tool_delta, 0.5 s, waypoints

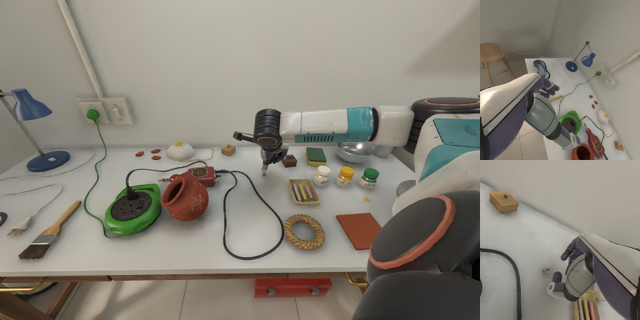R 97 396 526, 0 100 0, 40 0 92, 12, tips 17 26 104, 17 69 105, 7 36 87, -9 31 78, -18 32 71. L -384 57 188, 38 56 74, 90 -41 -16, 93, tips 15 10 122, 21 -103 119, 4 -105 123, -13 -106 119, -28 -102 98. Camera 1201, 0 57 82, 100 0 0

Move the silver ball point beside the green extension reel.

R507496524500499500501t500500500i500500500m500500500r500500500l501500500 L500500500
